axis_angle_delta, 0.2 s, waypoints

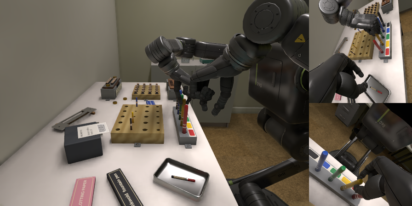R 410 6 145, -1 1 -100, -99 -12 1, 3, tips 15 34 125, 16 60 125, 7 45 63, -10 42 56, -22 41 51. L 387 245 224, 0 0 -100, -58 81 0, 5, tips 16 -32 124, 16 -62 125, 7 -43 75, -10 -40 66, -22 -39 60. Base. Camera 522 641 402, 1 -92 -39, -100 -1 1

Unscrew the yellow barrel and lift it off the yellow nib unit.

right position: 0.1 -0.2 -0.1; rotation: -0.02 -0.03 -1.00 15.0; gripper: 0.5; thumb: 0.0 0.0 0.0; index: 0.0 0.2 0.0; middle: 0.0 0.0 0.0; ring: 0.0 0.0 0.0; little: 0.1 -0.1 0.1
left position: 0.0 -0.1 0.0; rotation: 0.79 0.59 -0.15 0.1; gripper: 0.6; thumb: 0.0 0.0 0.0; index: 0.0 0.0 0.0; middle: 0.0 0.0 -0.1; ring: 0.0 -0.1 0.0; little: 0.1 0.0 -0.1
base: 0.0 0.0 0.0
